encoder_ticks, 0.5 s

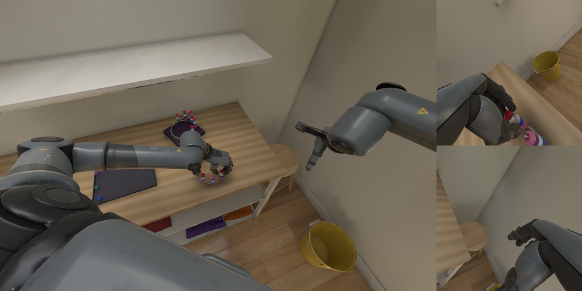R joints 69 70 -65 118 -125 81 -98, 520 -144 1073, 0 0 -100, 96 -28 0, 96, tips 17 -13 122, 29 106 123, 6 107 125, -18 107 121. L joints 25 66 -61 117 55 -36 -1, 467 150 860, -1 1 -100, -54 84 1, 20, tips 17 -29 123, 25 -66 125, 6 -65 124, -13 -40 66. Torso joints 751. Camera 121 27 1499, 58 23 -78, 36 -93 0
2838,2850,1310,3396,623,2973,935,96,17,-13,122,29,106,123,6,107,125,-18,107,121,2337,2797,1360,3384,2672,1644,2041,20,17,-29,123,25,-66,125,6,-65,124,-13,-40,66,751

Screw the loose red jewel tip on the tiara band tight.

2838,2850,1310,3395,622,2973,935,96,17,-13,122,29,106,124,6,107,125,-18,107,121,2081,2514,1516,3392,2010,1277,2748,20,17,-29,123,25,-65,125,6,-65,124,-13,-40,67,751
